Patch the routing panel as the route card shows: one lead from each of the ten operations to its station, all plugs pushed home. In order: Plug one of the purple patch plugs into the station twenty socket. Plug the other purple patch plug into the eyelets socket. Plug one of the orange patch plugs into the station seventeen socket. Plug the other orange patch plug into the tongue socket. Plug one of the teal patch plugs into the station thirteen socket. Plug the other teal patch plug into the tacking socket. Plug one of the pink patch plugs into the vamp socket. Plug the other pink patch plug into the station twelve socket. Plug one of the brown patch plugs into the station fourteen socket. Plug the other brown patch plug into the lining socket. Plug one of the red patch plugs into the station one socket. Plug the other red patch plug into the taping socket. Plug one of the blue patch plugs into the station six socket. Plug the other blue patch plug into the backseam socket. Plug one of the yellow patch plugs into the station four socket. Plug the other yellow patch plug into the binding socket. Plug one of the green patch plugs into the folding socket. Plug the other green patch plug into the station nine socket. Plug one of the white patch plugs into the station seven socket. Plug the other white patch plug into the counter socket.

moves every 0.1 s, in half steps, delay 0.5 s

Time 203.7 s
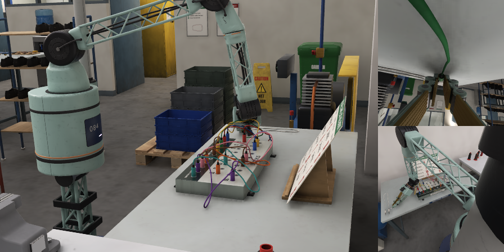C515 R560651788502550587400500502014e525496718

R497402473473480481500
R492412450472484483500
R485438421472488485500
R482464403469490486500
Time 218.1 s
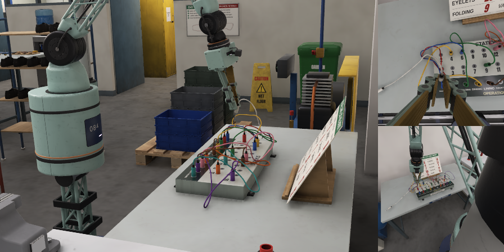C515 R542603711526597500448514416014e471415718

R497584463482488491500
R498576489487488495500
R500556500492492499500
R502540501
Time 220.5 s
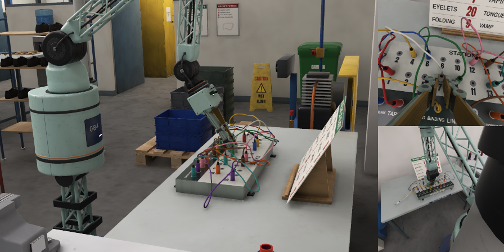C515 R537637682549585482465500406014e497446697

hold
R500498500500498500510
R500498500500498500507
hold
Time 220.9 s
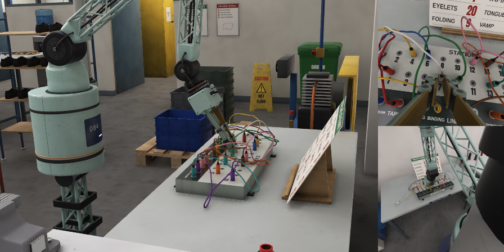C515 R537637682548586482465500406014e497446697

hold
R495488502502504501500
R485462505503506503500
R482434508507512505500
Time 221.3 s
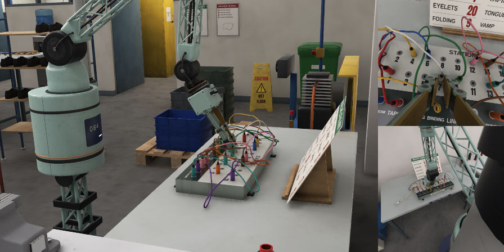C515 R537637682548586483466500406018e497446697

R489414506512522509500
R498408510517528511500
R507406526521528512500
R517420550523526513500
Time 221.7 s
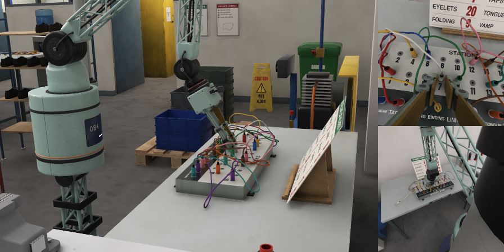C515 R535633683547586483464501407021e493442698

R527452579525522518500
R533482592527518519540
R533498586525516518540
R532498579522514515540
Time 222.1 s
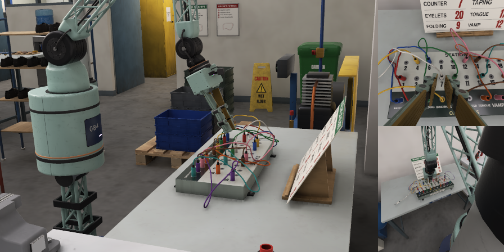C515 R534614686539591485447509415021e476422705

R538496585524512516540
R537504593528514517534
R537508598532518517500
R536508602534518517500
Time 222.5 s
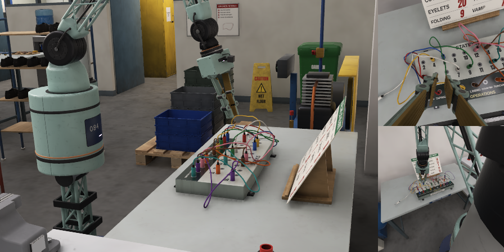C515 R539609702526597496433515427021e473418713

R535506599534516517500
R537508600536516518500
R536510602537516516500
R536512602537516514500
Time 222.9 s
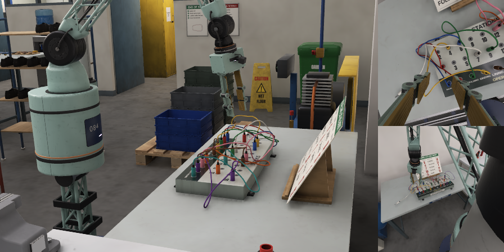C515 R546609719515598508425517437066e477421718

R533514603537516514500
R534516605537518514500
R533530598537518514500
R528550584537518516500
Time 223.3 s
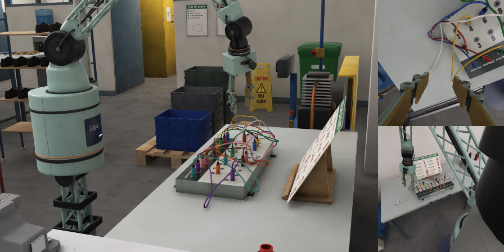C515 R553610740504596528414518451066e486429721

R523572558534520517500
R514586531532524517500
R505586510528526515500
R501576498523524513500
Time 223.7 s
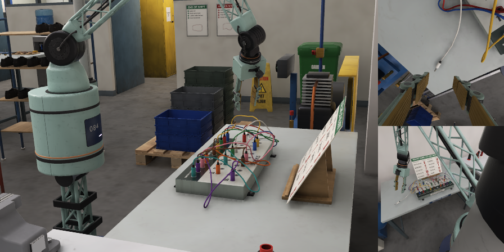C515 R560614763497587549407516467066e496440724

R499560497517518511500
R501546498510512506500
R501530498506508502500
hold
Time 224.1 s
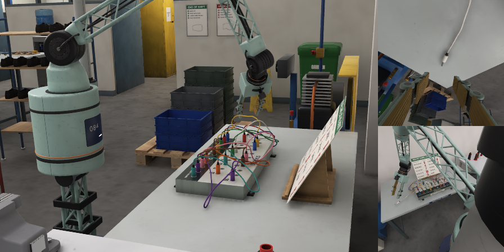C515 R564629773494575566402506483066e510460723

hold
hold
hold
R496516500515502499463
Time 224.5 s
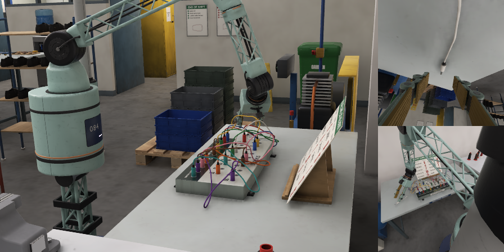C515 R564641773496567574400500494066e518476716

R491528501530504501460
R497526497525504501460
R498506499511502500460
R497498501503502499470
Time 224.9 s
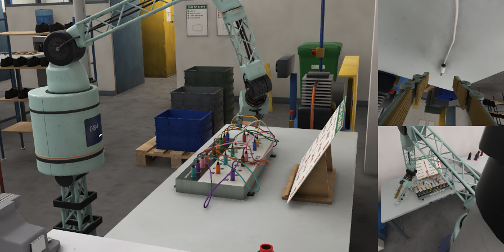C515 R564642773497567574400500496066e518478715

hold
hold
R500502500
R500518504506500500500
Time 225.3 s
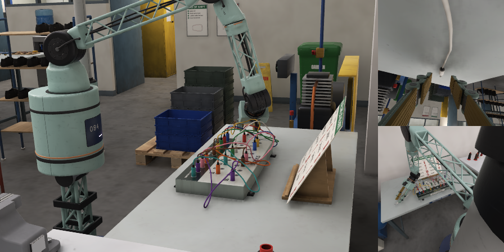C515 R563645773498556583400500497036e522489709

R498532510513502501500
R501532509510502502500
R501516503
R500506500
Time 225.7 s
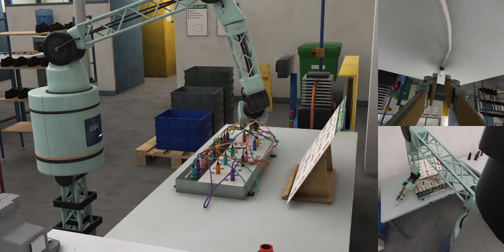C515 R563646773499555583400501498021e522489709

hold
hold
R500500500500500500490
R500500500500500500490
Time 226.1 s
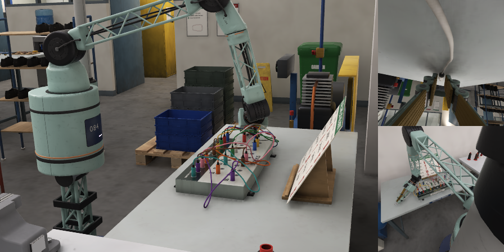C515 R563651775499551586400500498021e524498708

R500500500500500500490
R500500500500500500485
hold
hold
hold
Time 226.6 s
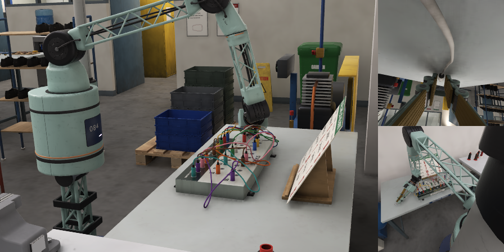C515 R563651775499550586400500499021e525498708

hold
R500474500495498496500
R501444503490496492500
R500416504482492487500
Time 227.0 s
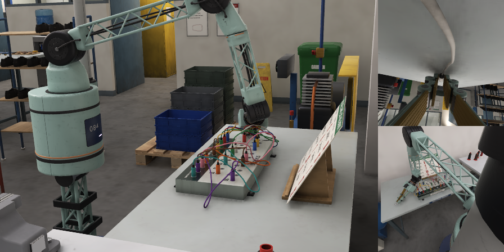C515 R563651775499550586400500499014e525498708

R502404505477488482500
R500398504474486484500
R500398500475488482500
R490404481474490484500
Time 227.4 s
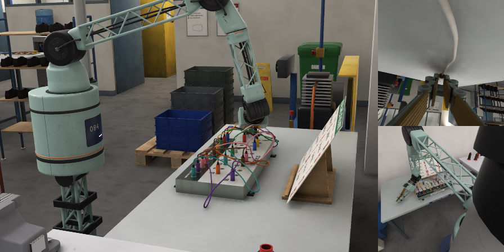C515 R563646775500553585400503498014e522491709

R479412460473492485500
R468434434471494487500
R462462415469496490500
R457480404469498492500
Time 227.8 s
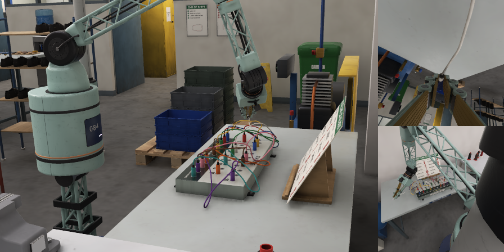C515 R563624775503566575402516489014e510462717

R456486402466498493500
R454488401462496492500
R456490402461494491500
R454490403460494493500
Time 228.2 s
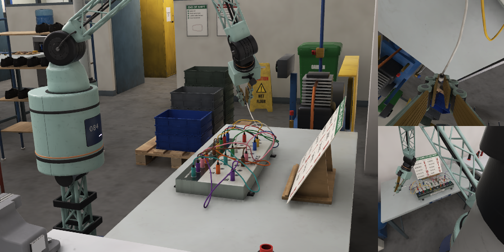C515 R558611765509578562405524483014e498443718

R454490403460494493500
R454494403458494492500
R452494402458494492500
R452496402458492492500
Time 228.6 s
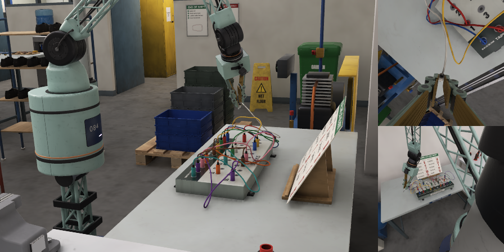C515 R547607741516590541407528474014e482425714

R450500402460490493500
R448504401460492493500
R444510401460492493500
R440516400461490491500
